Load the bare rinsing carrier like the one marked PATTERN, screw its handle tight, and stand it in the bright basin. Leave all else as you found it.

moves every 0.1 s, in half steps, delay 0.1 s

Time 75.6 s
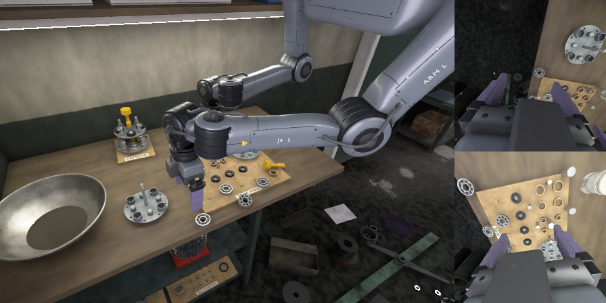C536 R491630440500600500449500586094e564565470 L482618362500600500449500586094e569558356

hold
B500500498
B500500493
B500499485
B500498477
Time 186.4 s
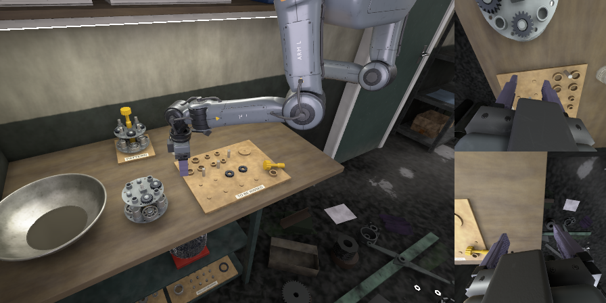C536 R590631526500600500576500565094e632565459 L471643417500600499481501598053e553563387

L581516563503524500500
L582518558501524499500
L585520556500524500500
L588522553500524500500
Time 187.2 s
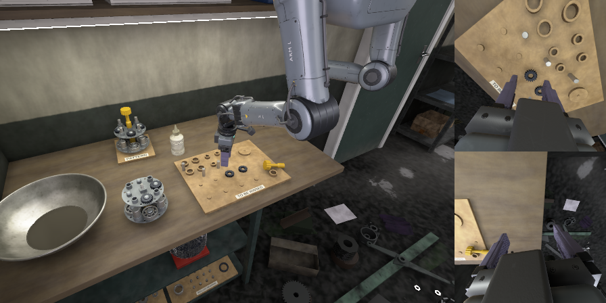C536 R590631526500600500576500565094e632565459 L509652442500600500518500598053e549560371

L567540531501520499500
L547540520501514499500e491508519
L524528512500510500500e492506512
L507510504500504500500e497502506
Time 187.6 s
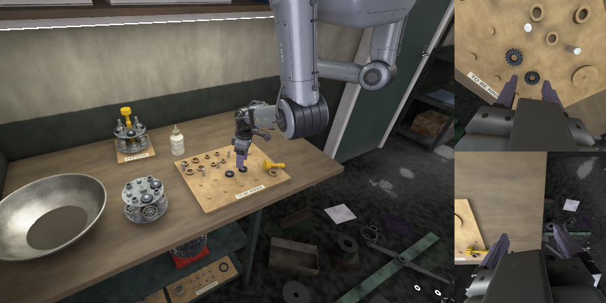C536 R590630526500600500576500565094e632565459 L524661449500600500532500595053e546562374

hold
L499500499
hold
L500510500
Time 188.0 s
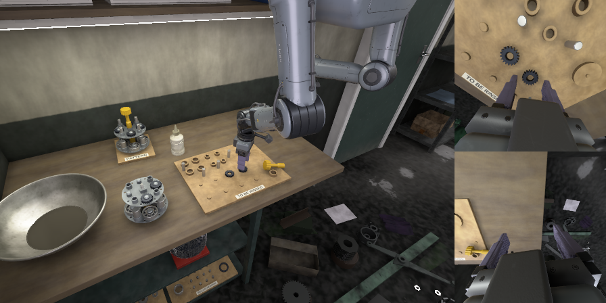C536 R590631526500600500576500565094e632565458 L525662450500600500533500594053e545563374

L500524500
L500532500
L501528501
L501518501
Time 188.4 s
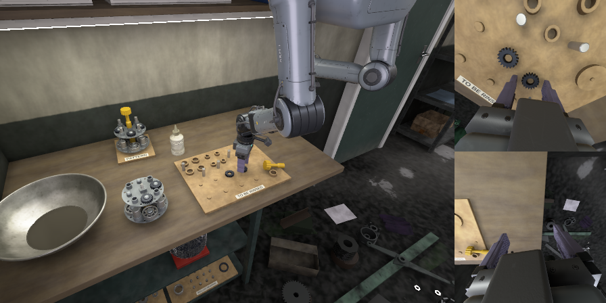C536 R590631526500600500576500565094e632565458 L525667450500600500533500594053e546563377

hold
hold
L499500499501500499460
L499500499500500500460
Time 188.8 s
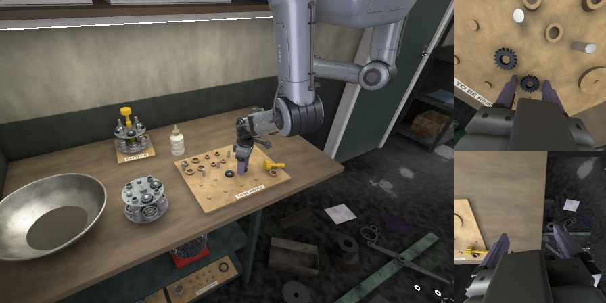C536 R590630526500600500576500565094e632565458 L525669450500600500533500594053e546563378

L500500500500500500460
hold
L500500500500500500460
L500500500500500500490
